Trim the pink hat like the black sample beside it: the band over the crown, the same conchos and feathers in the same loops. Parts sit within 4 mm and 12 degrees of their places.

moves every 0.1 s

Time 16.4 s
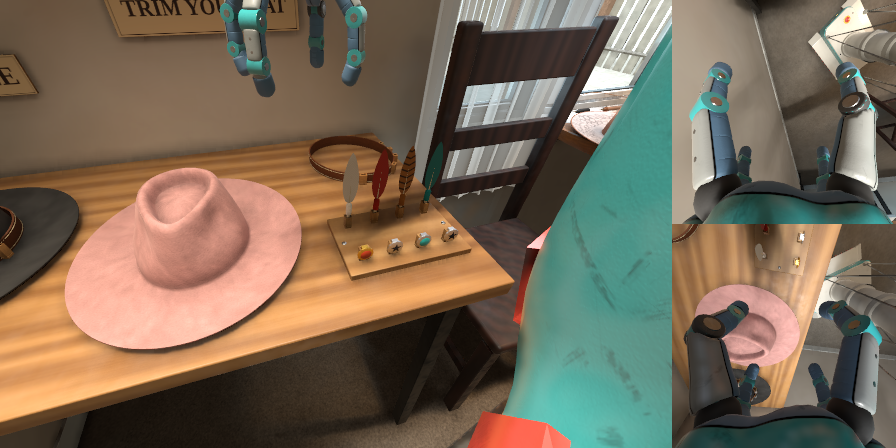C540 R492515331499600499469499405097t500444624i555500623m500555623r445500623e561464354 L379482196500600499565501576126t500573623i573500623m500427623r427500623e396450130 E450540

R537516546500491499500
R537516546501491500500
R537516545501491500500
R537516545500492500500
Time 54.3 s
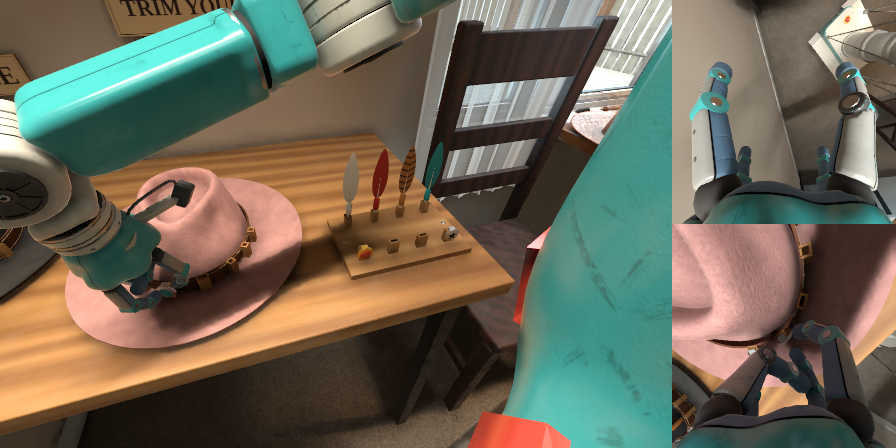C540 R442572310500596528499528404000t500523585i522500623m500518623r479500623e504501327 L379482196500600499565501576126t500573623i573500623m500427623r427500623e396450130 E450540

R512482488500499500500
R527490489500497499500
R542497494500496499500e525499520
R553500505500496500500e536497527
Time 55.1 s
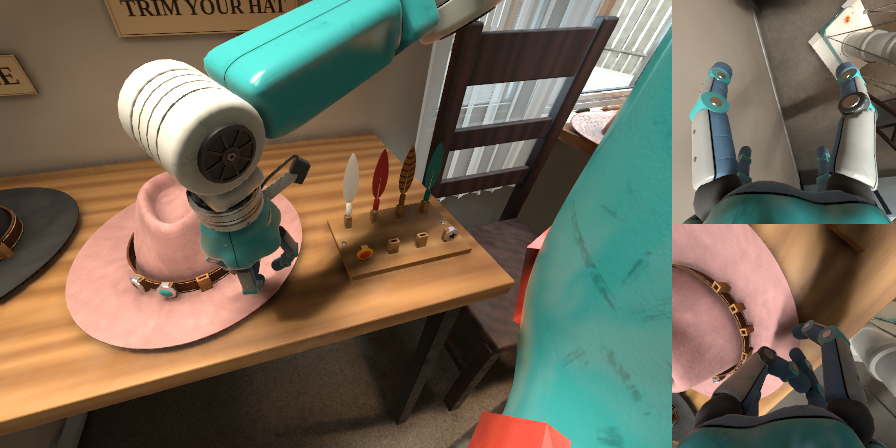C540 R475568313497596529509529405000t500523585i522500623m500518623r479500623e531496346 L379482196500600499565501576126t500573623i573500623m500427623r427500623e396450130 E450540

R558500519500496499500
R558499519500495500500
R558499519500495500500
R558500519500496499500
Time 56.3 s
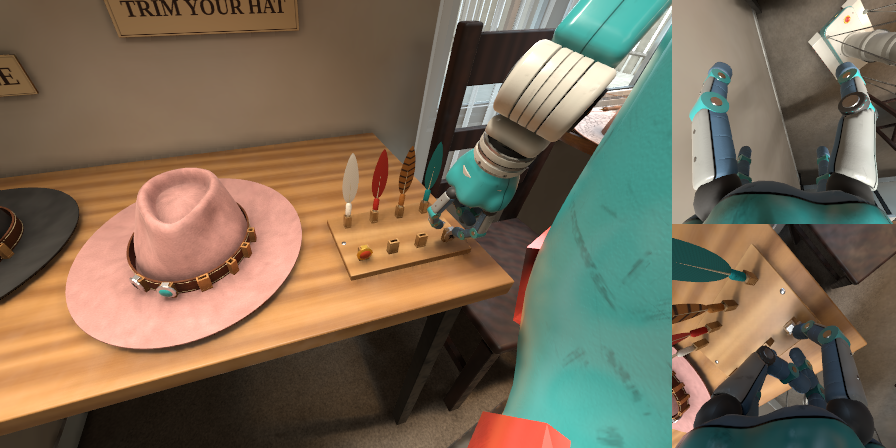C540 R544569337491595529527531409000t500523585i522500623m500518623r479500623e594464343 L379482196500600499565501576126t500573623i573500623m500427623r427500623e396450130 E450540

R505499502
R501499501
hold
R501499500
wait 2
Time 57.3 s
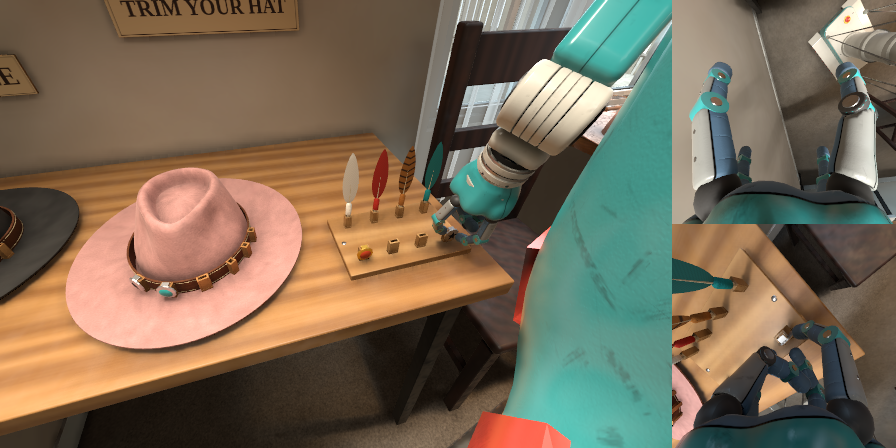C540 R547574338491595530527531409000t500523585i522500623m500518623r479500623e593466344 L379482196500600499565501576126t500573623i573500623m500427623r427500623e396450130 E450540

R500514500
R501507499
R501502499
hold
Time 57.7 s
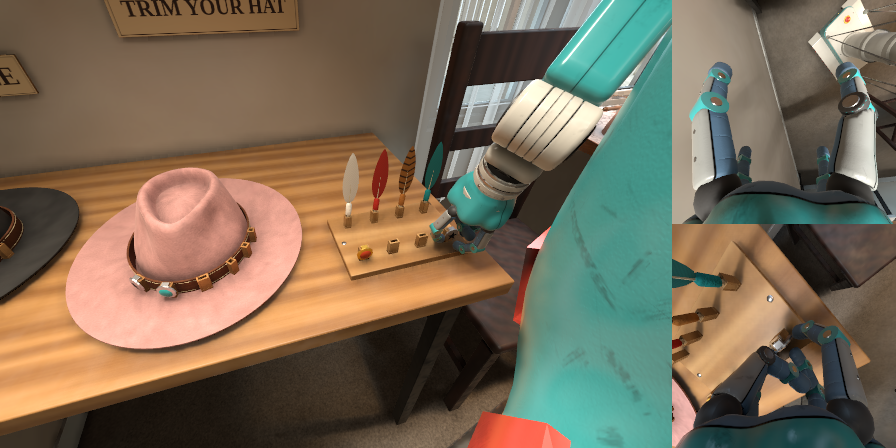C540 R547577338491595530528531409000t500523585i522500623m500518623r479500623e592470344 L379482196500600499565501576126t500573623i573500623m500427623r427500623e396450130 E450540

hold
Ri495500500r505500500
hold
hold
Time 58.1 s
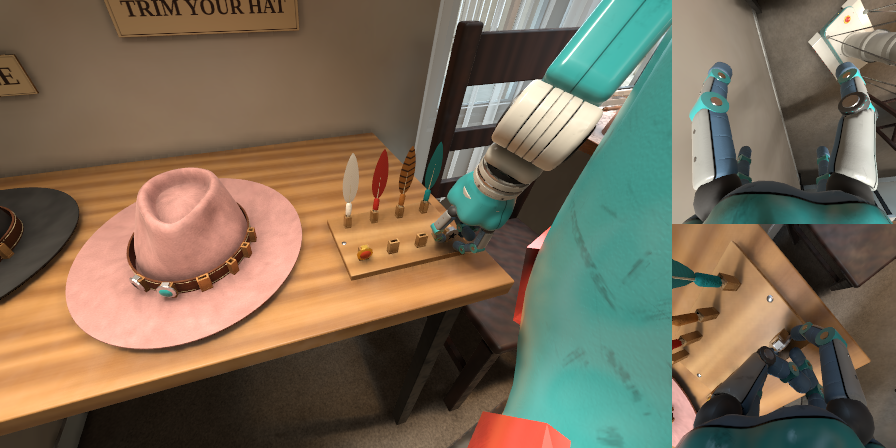C540 R547577338491595530528531409000t500523585i519500623m500518623r481500623e592470344 L379482196500600499565501576126t500573623i573500623m500427623r427500623e396450130 E450540

Rr503500500
Ri496500499r505500499
Ri494500499r506500499
Ri493500498r508500497
Ri491500497r509500496
Ri490500496r510500495
hold
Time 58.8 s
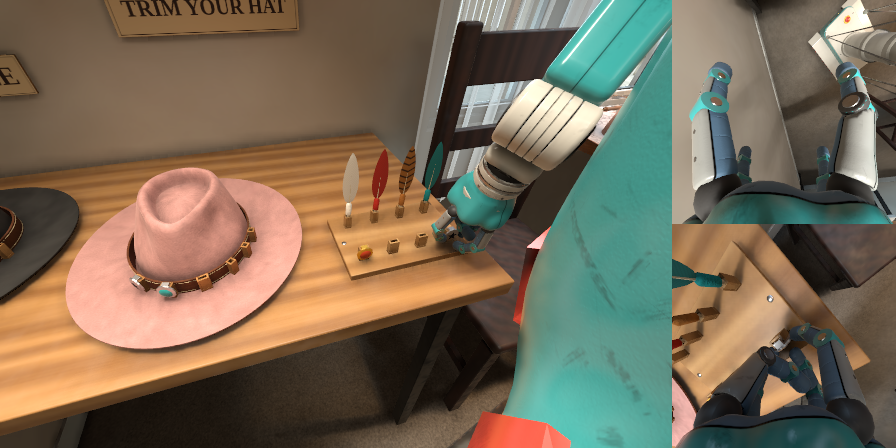C540 R547577338491595530528531409000t500523585i518500624m500518623r482500624e592470344 L379482196500600499565501576126t500573623i573500623m500427623r427500623e396450130 E450540

hold
hold
R500494500
R500489500
R500485500
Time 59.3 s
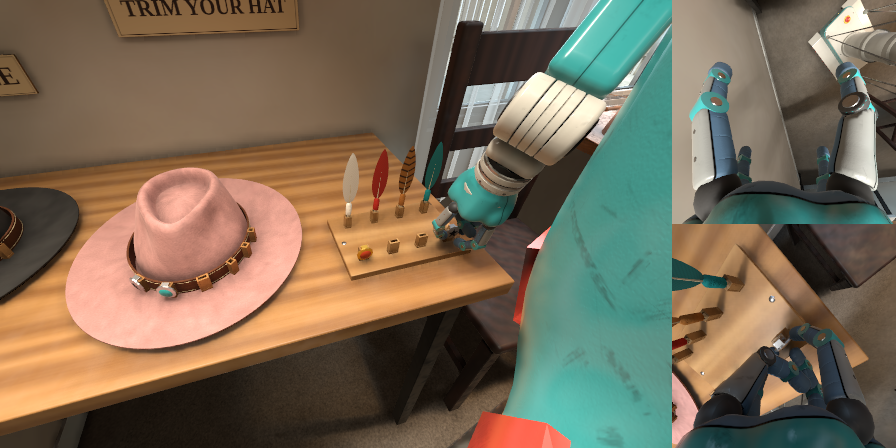C540 R547575338491595530528531409000t500523585i518500624m500518623r483500624e593468344 L379482196500600499565501576126t500573623i573500623m500427623r427500623e396450130 E450540

R500483500
R500481500
R498482499
R489489496
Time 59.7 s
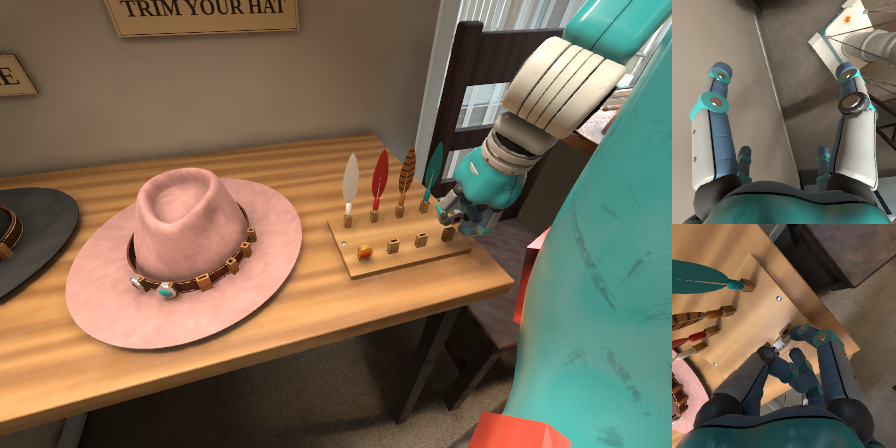C540 R546567338491595530528531409000t500523585i518500624m500518623r483500623e595462342 L379482196500600499565501576126t500573623i573500623m500427623r427500623e396450130 E450540

R478497493500498500500
R465501490500497500500
R456502487500497500500e467527517
R450502485500496500500
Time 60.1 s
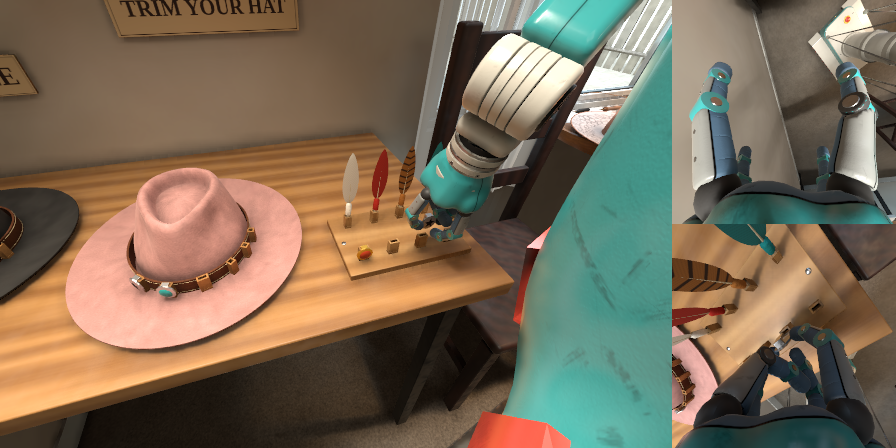C540 R535567335490595529530531410000t500523585i518500624m500518623r483500623e585471347 L379482196500600499565501576126t500573623i573500623m500427623r427500623e396450130 E450540

R447502484500495500500
R446502484500495500500
R446502484500496500500
R445502484500496500500
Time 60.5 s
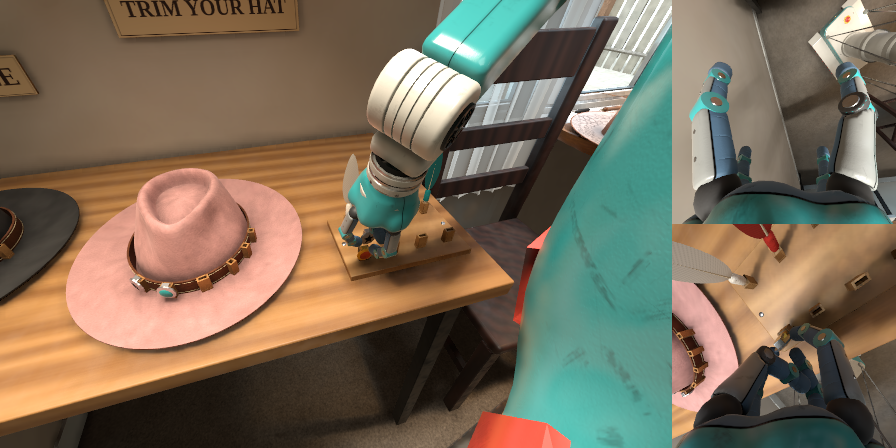C540 R508569327488595528537531412000t500523585i518500624m500518623r483500623e564484352 L379483196500600499565501576126t500573623i573500623m500427623r427500623e396450130 E450540

R446502484500495500500
R446502484500495500500
R446502484500496501500
R446501484500496501500
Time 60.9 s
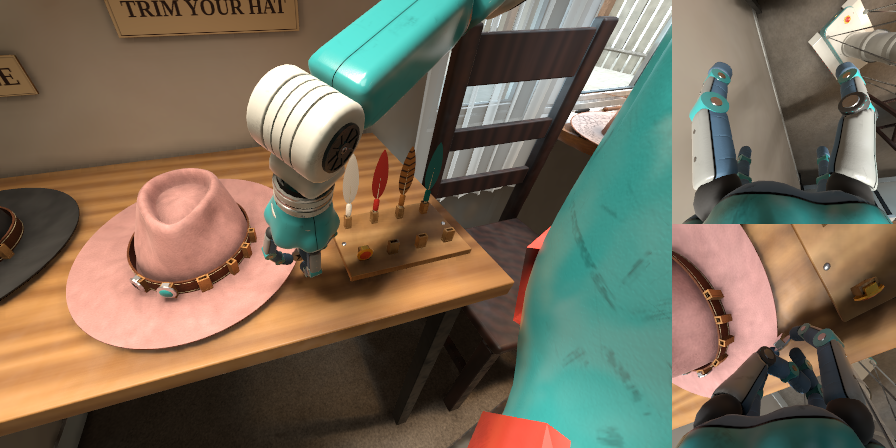C540 R487570321487595528543531415000t500523585i518500624m500518623r483500623e542492350 L379483196500600499565501576126t500573623i573500623m500427623r427500623e396450130 E450540

R447501484500495500500
R450501485500495500500
R456501487500496501500
R468501490
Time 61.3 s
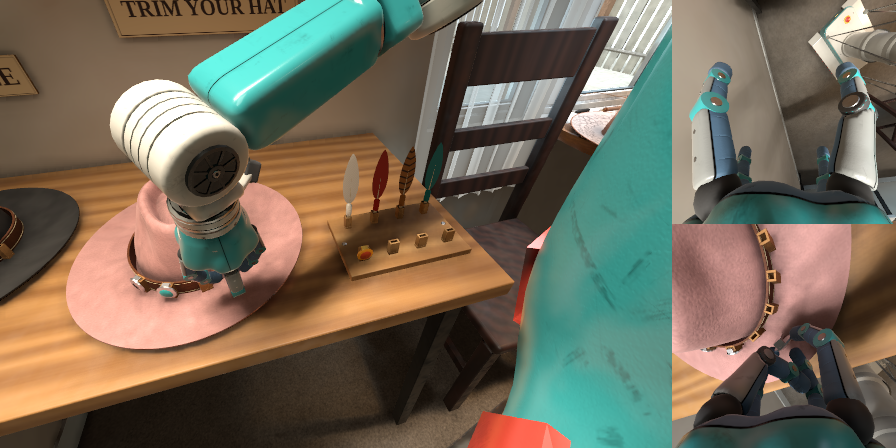C540 R462571313485595526549530418000t500523585i518500624m500518623r483500623e523496343 L379483196500600499565501576126t500573623i573500623m500427623r427500623e397450130 E450540

R478500493500498500500
R488499496
R496499498
R500499499500500501500
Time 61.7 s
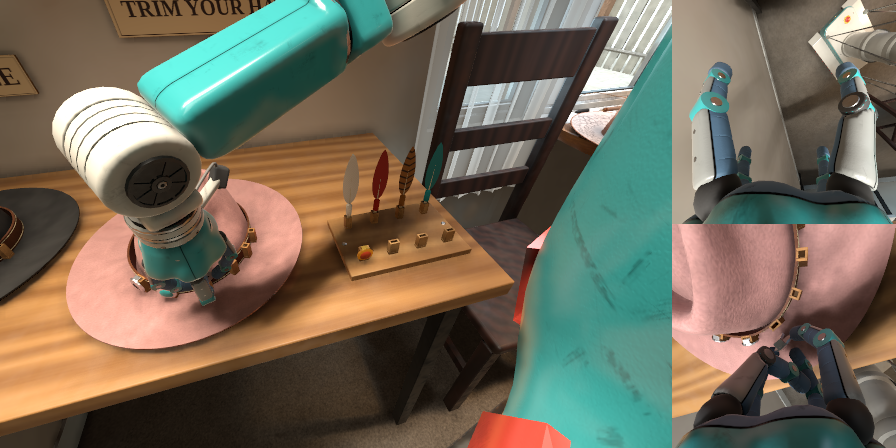C540 R456572311484595526550530419000t500523585i518500624m500518623r483500623e518497340 L379483196500600499565501576126t500573623i573500623m500427623r427500623e396450130 E450540

hold
hold
R500499500
hold
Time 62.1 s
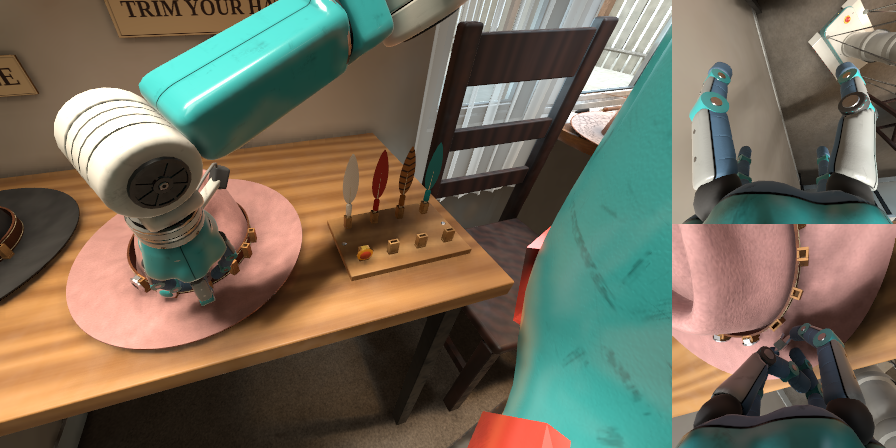C540 R455572311484595526550531419000t500523585i518500624m500518623r483500623e518497340 L379483196500600499565501576126t500573623i573500623m500427623r427500623e396450130 E450540

hold
R498498503500500499500
R496497506499500499500
R496499506
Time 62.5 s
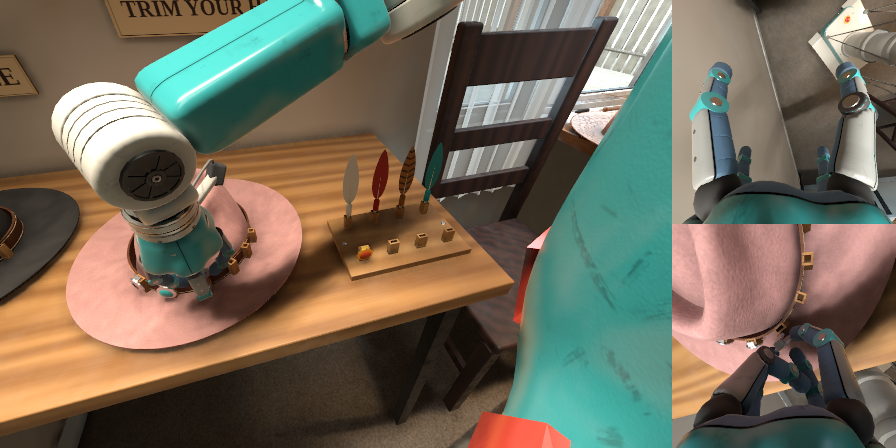C540 R454572313485596525550529419000t500523585i518500624m500518623r483500623e517496340 L379483196500600499565501576126t500573623i573500623m500427623r427500623e396450130 E450540

R498501505499500499500
R499503502
R499503500
R501504500
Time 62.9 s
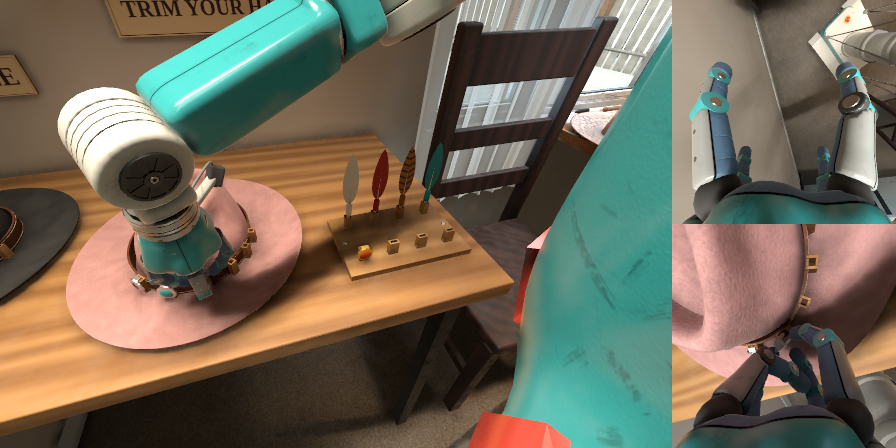C540 R453573314485596524551528419000t500523585i518500624m500518623r483500623e517497340 L379483196500600499565501576126t500573623i573500623m500427623r427500623e396450130 E450540

R501504500
R501505500
R501506500
R500507500
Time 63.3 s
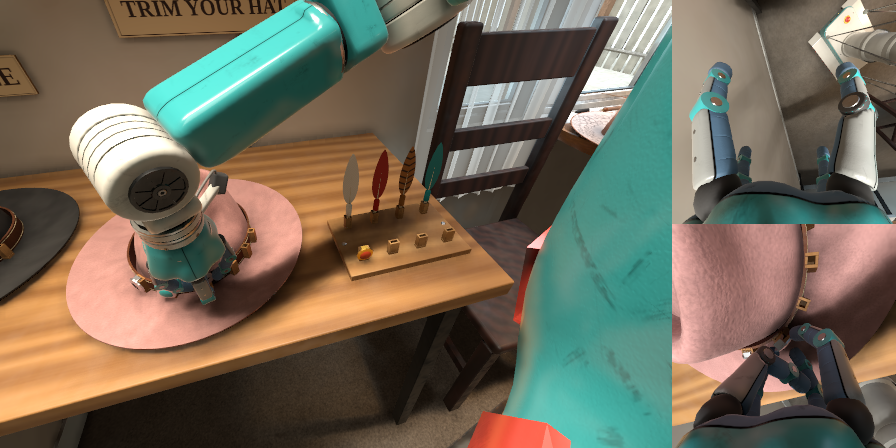C540 R454577314486596524551528419000t500523585i518500624m500518623r483500623e517498339 L379483196500600499565501576126t500573623i573500623m500427623r427500623e396450130 E450540

R500507500
hold
R501500500
hold
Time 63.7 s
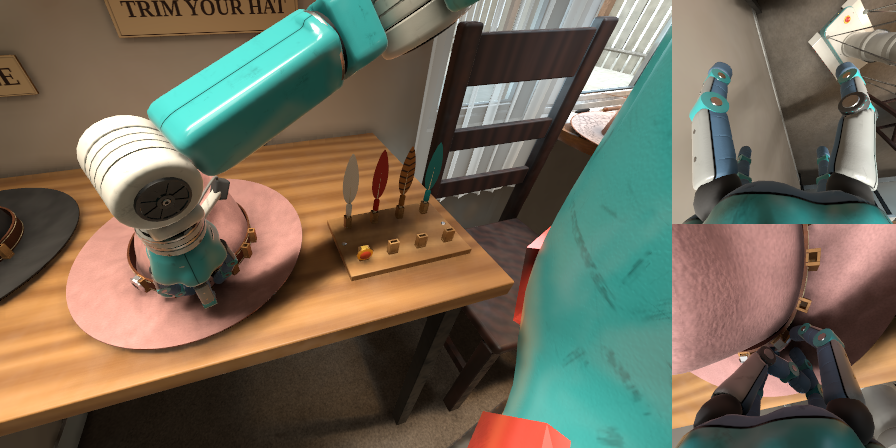C540 R453578314485596524551528419000t500523585i518500624m500518623r483500623e517499338 L379483196500600499565501576126t500573623i573500623m500427623r427500623e396450130 E450540

hold
hold
Ri502500500r496500500
Ri504500500r493500500
Ri505500500r494500499
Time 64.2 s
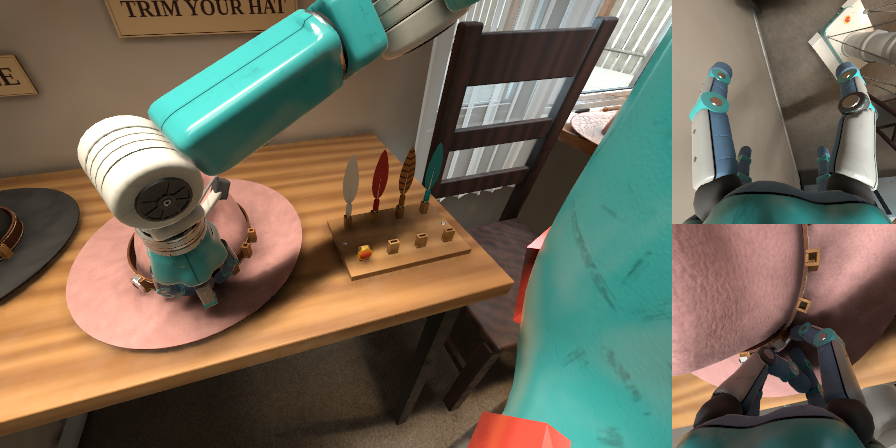C540 R454578314485596524551528419000t500523585i519500624m500518623r480500623e517499338 L379483196500600499565501576126t500573623i573500623m500427623r427500623e396450130 E450540

Ri503500500r495500499
Ri501500500r499500500
Ri500500499r501500500
hold
Rr502500500
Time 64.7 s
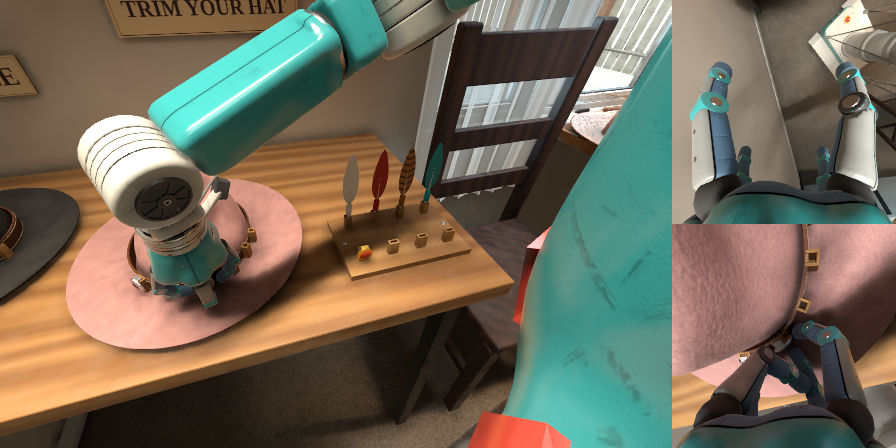C540 R454578314485596524551528419000t500523585i521500623m500518623r477500623e517499338 L379483196500600499565501576126t500573623i573500623m500427623r427500623e396450130 E450540

hold
hold
hold
R501494499
R501488499
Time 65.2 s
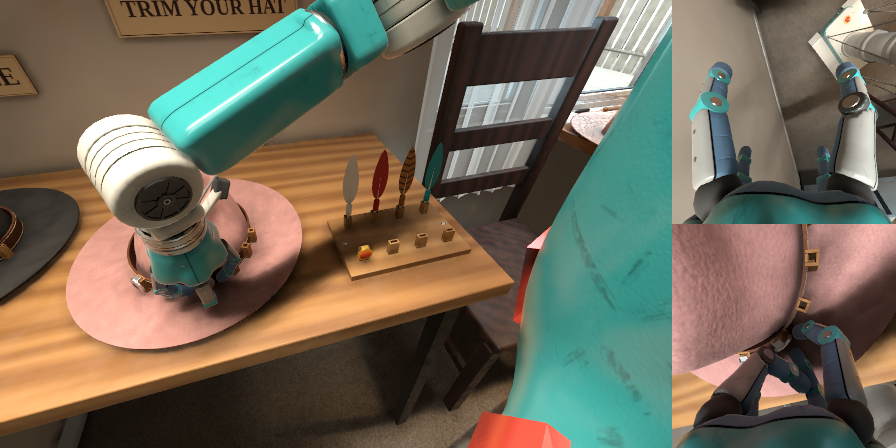C540 R454578314485596524551528419000t500523585i522500623m500518623r479500623e517499338 L379483196500600499565501576126t500573623i573500623m500427623r427500623e396450130 E450540

R500482500
R500477499
R503471496
R506469493500501500500
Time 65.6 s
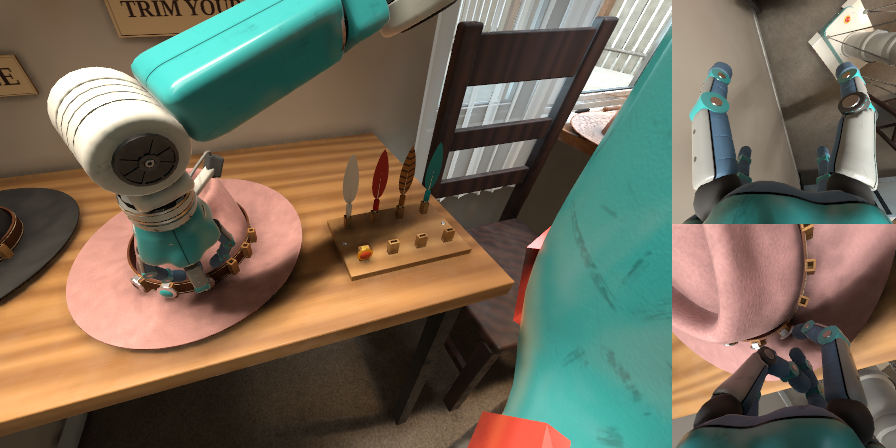C540 R454570314485596524551528419000t500523585i522500623m500518623r479500623e518494341 L379483196500600499565501576126t500573623i573500623m500427623r427500623e396450130 E450540

R508477496500506501500
R509487501498511501500
R512491506497517501500e509496506
R515489507496521501500
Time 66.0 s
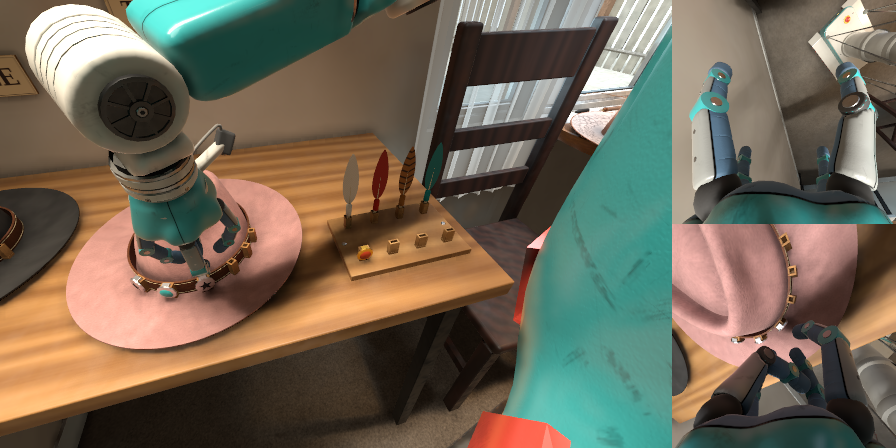C540 R458561314488596524537527411000t500523585i522500623m500518623r479500623e520491344 L379483196500600499565501576126t500573623i573500623m500427623r427500623e396450130 E450540

R518487508496524501500
R519487508496526502500
R519487509495527502500
R519486509495527501500
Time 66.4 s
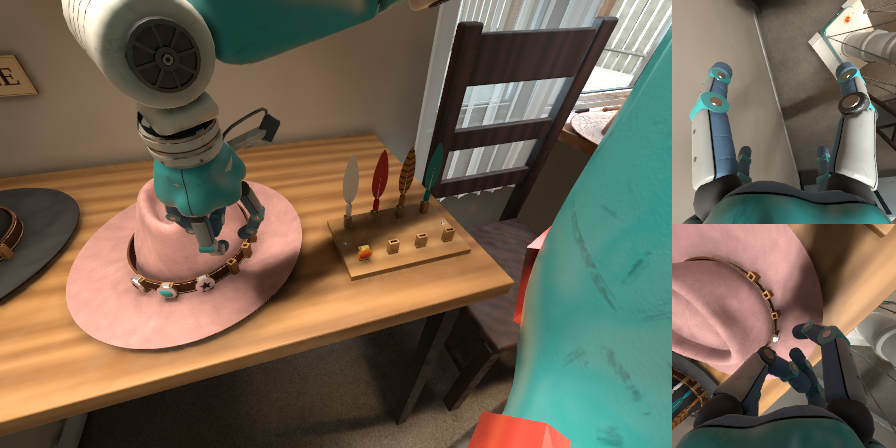C540 R466556318494598521499521402000t500523585i522500623m500518623r479500623e528490347 L379483196500600499565501576126t500573623i573500623m500427623r427500623e396450130 E450540

R519486509496526501500
R519486509496526501500
R519487509495527502500
R519487509495526502500
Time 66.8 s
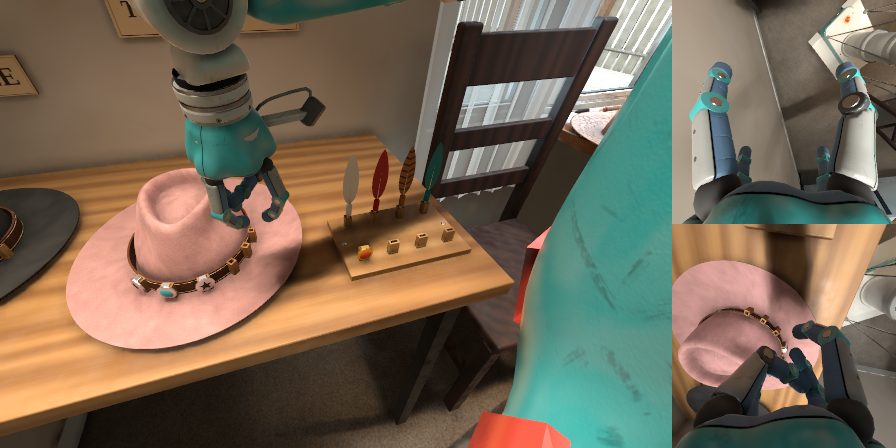C540 R474551321499599516465514408000t500523585i522500623m500518623r479500623e537489350 L379483196500600499565501576126t500573623i573500623m500427623r427500623e396450130 E450540

R519486509496526501500
R519486509496526501500
R519487509495527502500
R521486510495527502500
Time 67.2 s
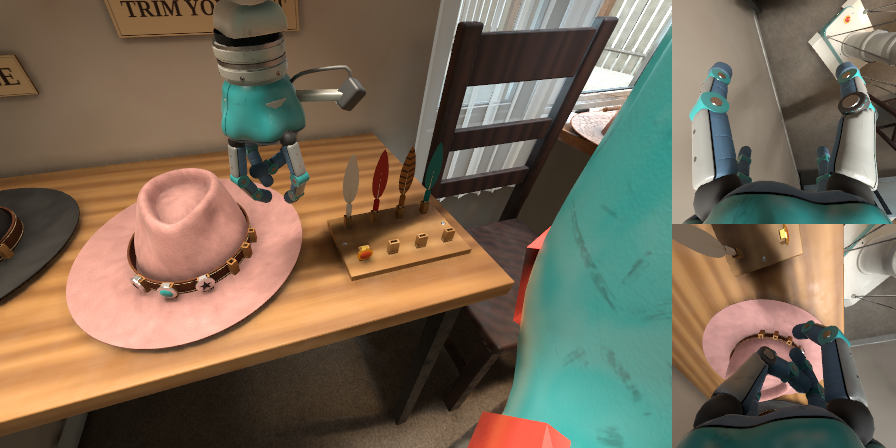C540 R483545326501600507427506432000t500523585i522500623m500518623r479500623e548486352 L379483196500600499565501576126t500573623i573500623m500427623r427500623e396450130 E450540

R527487514496526501500
R533488519496525501500
R541491526496521502500
R547494531497516501500
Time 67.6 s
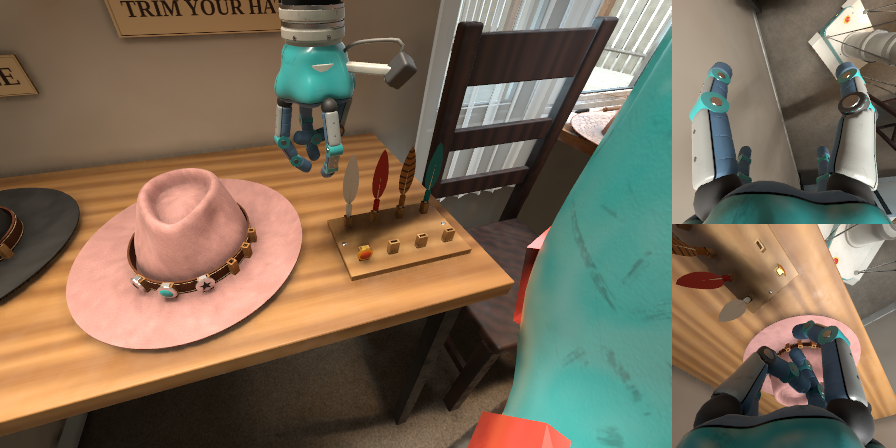C540 R497540334500600500407500463000t500523585i522500623m500518623r479500623e567479352 L379483196500600499565501576126t500573623i573500623m500427623r427500623e396450130 E450540

R549497533498509500500
R548499533499504500500
R545501532
R540501529
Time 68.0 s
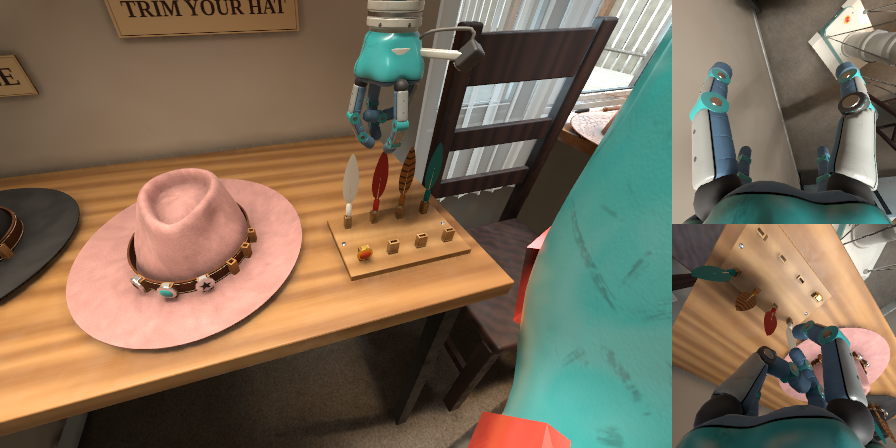C540 R518540349500600498404499472000t500523585i522500623m500518623r479500623e587466347 L379483196500600499565501576126t500573623i573500623m500427623r427500623e396450130 E450540

R532501523
R523501515
R512500508
hold
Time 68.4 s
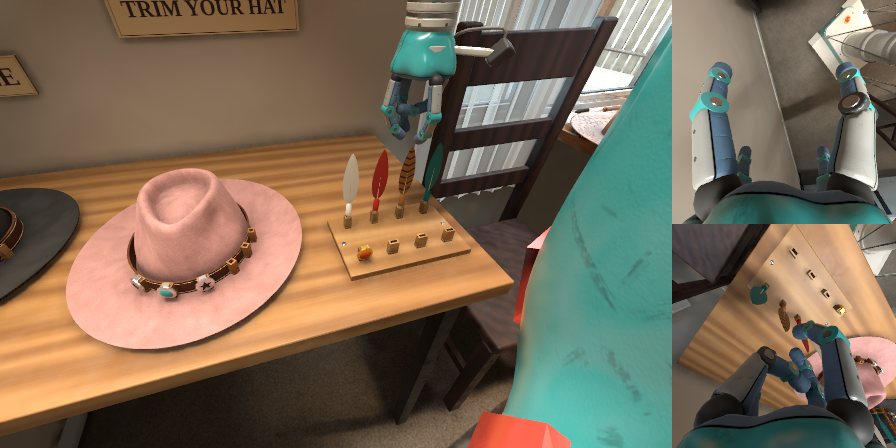C540 R528541356500600499404500471000t500523585i522500623m500518623r479500623e593459343 L379483196500600499565501576126t500573623i573500623m500427623r427500623e396450130 E450540

hold
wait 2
Rt500496511i493500500m500508500r506500501
Rt500487523m500509501
Rt500485524i494500500m500514504r506500500
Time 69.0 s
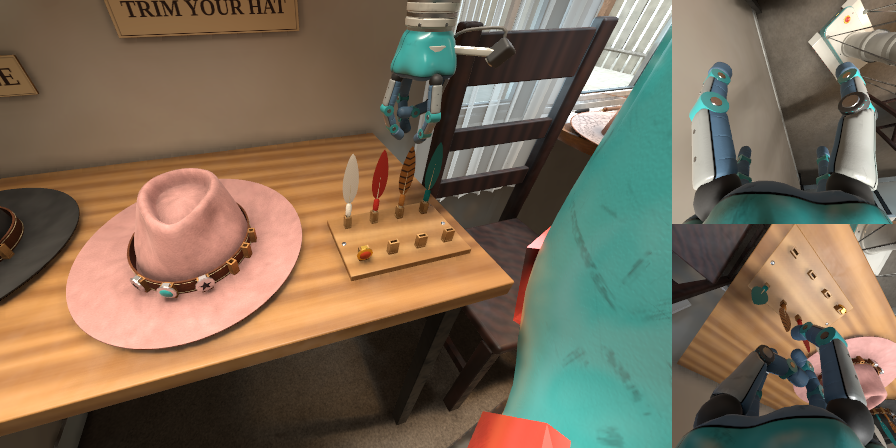C540 R528541356500600499404500471000t500520594i518500623m500523623r482500624e593459343 L379483196500600499565501576126t500573623i573500623m500427623r427500623e396450130 E450540

Rt500488514m500514503
Rt500486510m500514502
Rt500478516m500515501
Rt500478515m500515501
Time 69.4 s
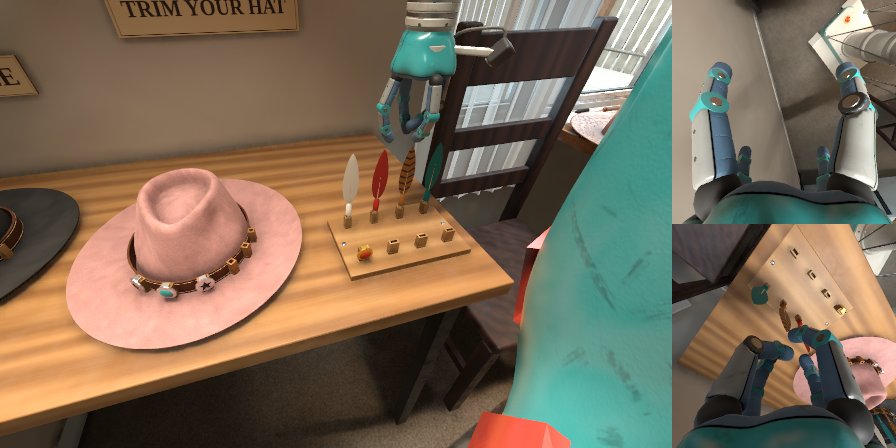C540 R528541356500600499404500471023t500501614i515500623m500538626r485500623e593459343 L379483196500600499565501576126t500573623i573500623m500427623r427500623e396450130 E450540

Rt500477512m500515500
Rt500476507m500515499
Rt500474506m500515498
Rt500474503m500515497
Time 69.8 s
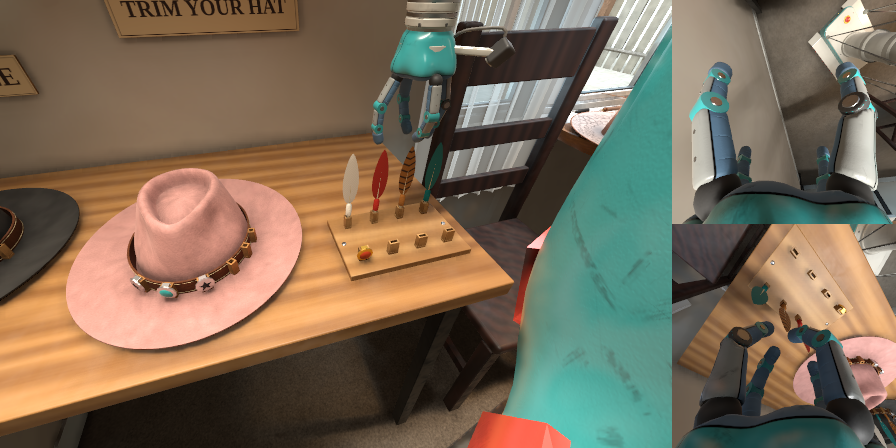C540 R528541356500600499404500471063t500476627i515500623m500553626r485500623e593459343 L379483196500600499565501576126t500573623i573500623m500427623r427500623e396450130 E450540

Rt500476500m500512498
R501500499501500501500t500476498m500509498
R502506496504500501500t500476496m500506499
R504513494506500502500t500478495m500506499
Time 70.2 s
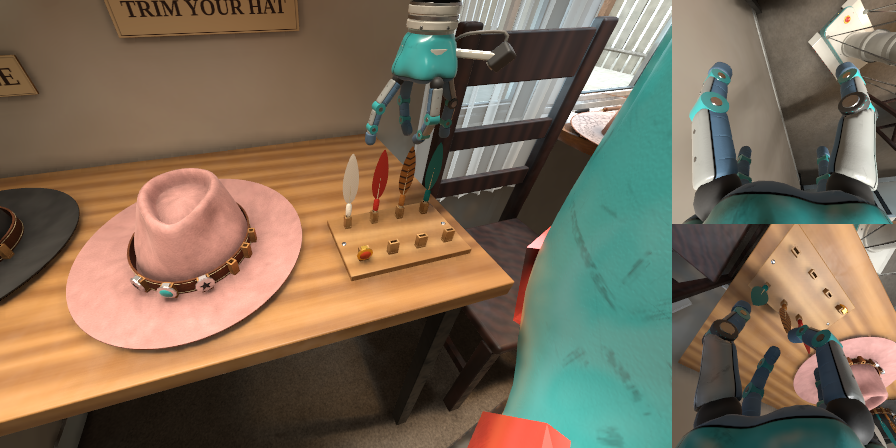C540 R528542356499600501404500471112t500442628i515500623m500567624r485500623e594459343 L379483196500600499565501576126t500573623i573500623m500427623r427500623e396450130 E450540

R502518496t500482494m500505499
R501520499t500486495m500505499
R500517500t500491496m500504499
R500512500
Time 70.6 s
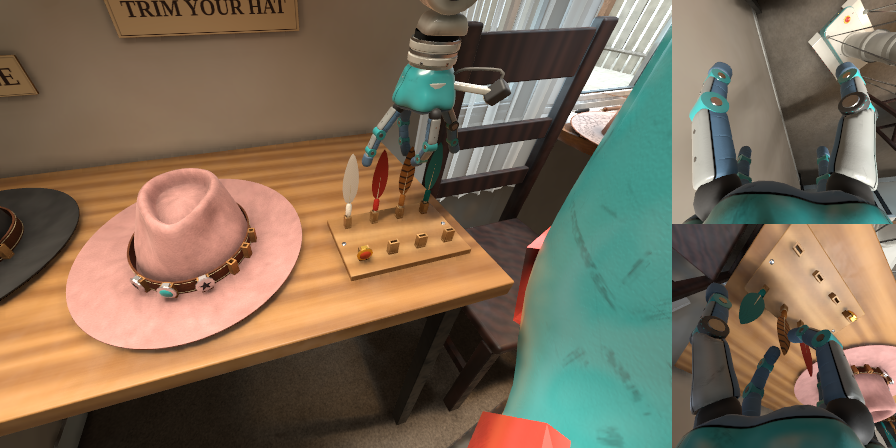C540 R529551355498600504404499471126t500422621i515500623m500574623r485500623e594463343 L379483196500600499565501576126t500573623i573500623m500427623r427500623e396450130 E450540

R500505500t500498499
hold
hold
Ri494500500r506500500
hold
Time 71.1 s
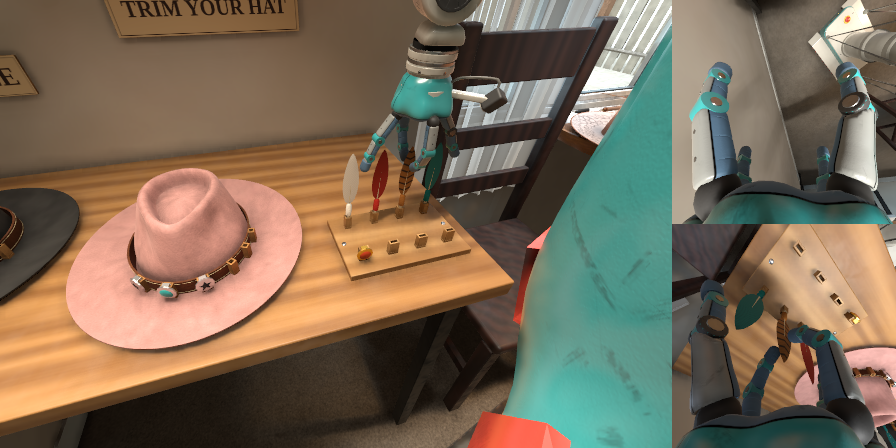C540 R529552355498600504404499471126t500420620i514500623m500575622r485500623e593465343 L379483196500600499565501576126t500573623i573500623m500427623r427500623e396450130 E450540

Ri494500500r506500500
Ri493500499r507500499
hold
Ri496500499r504500499
